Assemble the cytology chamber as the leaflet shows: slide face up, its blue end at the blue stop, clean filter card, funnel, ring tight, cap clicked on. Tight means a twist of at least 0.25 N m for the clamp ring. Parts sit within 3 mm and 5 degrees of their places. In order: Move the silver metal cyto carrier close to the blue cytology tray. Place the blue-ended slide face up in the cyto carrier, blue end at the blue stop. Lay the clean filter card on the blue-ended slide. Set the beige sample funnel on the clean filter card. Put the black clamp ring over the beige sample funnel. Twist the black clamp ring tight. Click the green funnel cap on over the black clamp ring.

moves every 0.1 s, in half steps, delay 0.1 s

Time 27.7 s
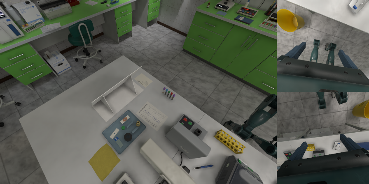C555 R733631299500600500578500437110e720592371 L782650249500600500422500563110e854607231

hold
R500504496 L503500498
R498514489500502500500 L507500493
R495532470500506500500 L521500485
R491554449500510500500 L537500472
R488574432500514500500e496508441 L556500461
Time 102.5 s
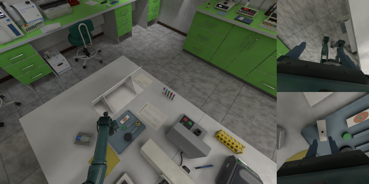C555 R458706306500600500585500553037e458640232 L268637245500600500599500511110e214612201

R502506499500510500500
R502510499500512500500
R503514498500512500500
R503516501501512502500
R503516501
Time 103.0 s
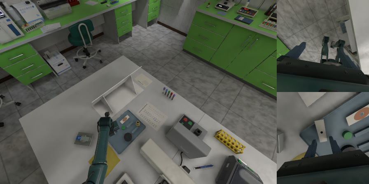C555 R459708306500600500590500544042e458641232 L268637245500600500599500511110e214612201

R500512500
R500508500
R500504500
hold
R500504500500502500474
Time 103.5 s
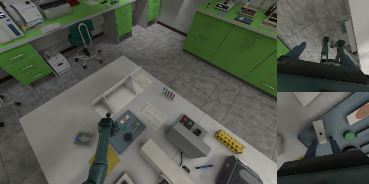C555 R459710306500600500591500543042e458642232 L268637245500600500599500511110e214612201

hold
hold
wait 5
R500502500
R500498500
R500486500
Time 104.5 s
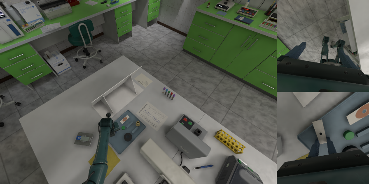C555 R459710306500600500591500542025e458642232 L268637245500600500599500511110e214612201

R500470500
R500456500500498500500
R498448501
R488448496499490498500e501480494
R471454492499480498500e502480492
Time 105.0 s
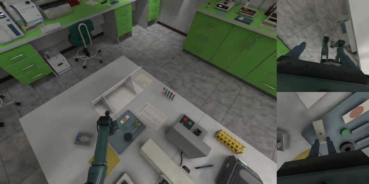C555 R458700306500600500590500543025e459638230 L268637245500600500599500511110e214612201

R448468485500464500500e505488490
R425482478500448500500e507496489
R409492475499436498500e503494493
R400500473498432497500
R399504471497430492500
